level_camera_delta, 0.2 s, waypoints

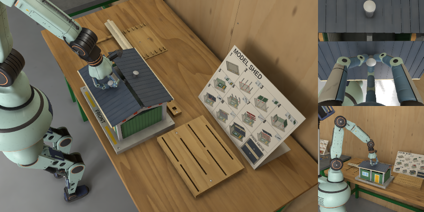R -188 1025 860, 25 96 9, 2 9 -100, 14, tips 0 -15 145, 13 7 145, -13 7 145. Base. Camera 1218, 0 81 59, 100 0 0

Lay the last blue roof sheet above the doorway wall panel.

R499503501500500500487t500508496i490493495m510495495
